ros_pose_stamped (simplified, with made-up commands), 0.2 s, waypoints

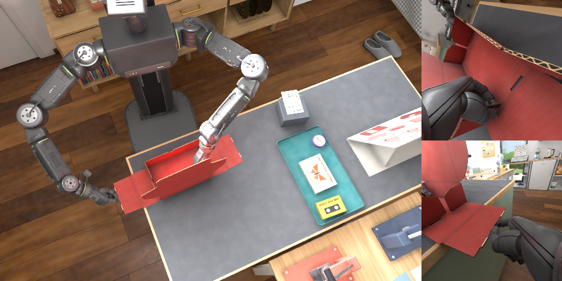R 538 -270 -11, -27 65 -71, 95 29 -9, 0, tips 27 66 78, 24 93 102, 5 34 53, -8 32 50, -19 31 46. L 543 129 14, 34 31 -89, -23 94 24, 0, tips 14 -35 104, 18 -45 100, 5 -46 95, -11 -87 103, -24 -87 87. Base. Camera 961 -17 1440, -34 13 -93, 29 96 3
right_pose: {position: {x: 0.5382, y: -0.2698, z: -0.0113}, orientation: {x: -0.564, y: -0.734, z: -0.188, w: 0.328}}
right_gripper: {position: 0.0000}
right_thumb: {thumb_x: 0.0268, thumb_y: 0.0663, thumb_z: 0.0777}
right_index: {index_x: 0.0239, index_y: 0.0926, index_z: 0.1020}
right_middle: {middle_x: 0.0048, middle_y: 0.0339, middle_z: 0.0533}
right_ring: {ring_x: -0.0085, ring_y: 0.0316, ring_z: 0.0496}
right_little: {little_x: -0.0187, little_y: 0.0311, little_z: 0.0462}
left_pose: {position: {x: 0.5432, y: 0.1291, z: 0.0145}, orientation: {x: -0.092, y: 0.967, z: 0.143, w: 0.189}}
left_gripper: {position: 0.0000}
left_thumb: {thumb_x: 0.0135, thumb_y: -0.0352, thumb_z: 0.1038}
left_index: {index_x: 0.0175, index_y: -0.0448, index_z: 0.1004}
left_middle: {middle_x: 0.0054, middle_y: -0.0455, middle_z: 0.0948}
left_ring: {ring_x: -0.0112, ring_y: -0.0875, ring_z: 0.1028}
left_little: {little_x: -0.0237, little_y: -0.0866, little_z: 0.0865}
base: {forward: 0.0000, left: 0.0000, turn_left: 0.000}

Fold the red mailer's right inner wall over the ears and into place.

right_pose: {position: {x: 0.5342, y: -0.2370, z: 0.0056}, orientation: {x: -0.563, y: -0.735, z: -0.187, w: 0.329}}
right_thumb: {thumb_x: 0.0278, thumb_y: 0.0657, thumb_z: 0.0798}
right_index: {index_x: 0.0245, index_y: 0.0927, index_z: 0.1020}
right_middle: {middle_x: 0.0048, middle_y: 0.0340, middle_z: 0.0532}
right_ring: {ring_x: -0.0086, ring_y: 0.0316, ring_z: 0.0497}
right_little: {little_x: -0.0185, little_y: 0.0320, little_z: 0.0460}
left_pose: {position: {x: 0.5428, y: 0.1300, z: 0.0089}, orientation: {x: -0.089, y: 0.968, z: 0.148, w: 0.183}}
left_thumb: {thumb_x: 0.0195, thumb_y: -0.0637, thumb_z: 0.0873}
left_index: {index_x: 0.0167, index_y: -0.0371, index_z: 0.0970}
left_middle: {middle_x: 0.0039, middle_y: -0.0354, middle_z: 0.0898}
left_ring: {ring_x: -0.0106, ring_y: -0.0927, ring_z: 0.1018}
left_little: {little_x: -0.0236, little_y: -0.0868, little_z: 0.0862}
base: {forward: 0.0000, left: -0.0001, turn_left: 0.000}
